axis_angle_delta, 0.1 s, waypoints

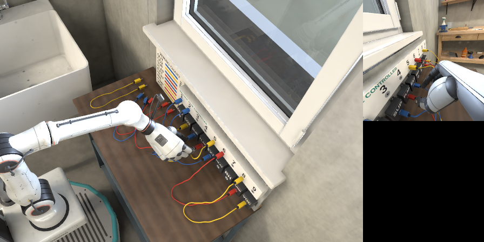R 660 -164 136, 64 -1 -77, -1 -100 1, 16, tips 21 40 177, 21 93 178, 9 62 106, -14 57 94, -31 55 85. Base. Camera 226 -631 1248, 35 43 -83, 83 -56 7

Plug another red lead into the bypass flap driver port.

position: -0.4 0.3 2.6; rotation: 0.12 0.18 -0.98 2.6; gripper: 1.9; thumb: 0.0 -0.2 0.0; index: -0.1 0.6 0.0; middle: 0.0 0.0 -0.1; ring: 0.0 0.0 0.0; little: 0.0 0.0 0.0
base: 0.0 0.0 0.0
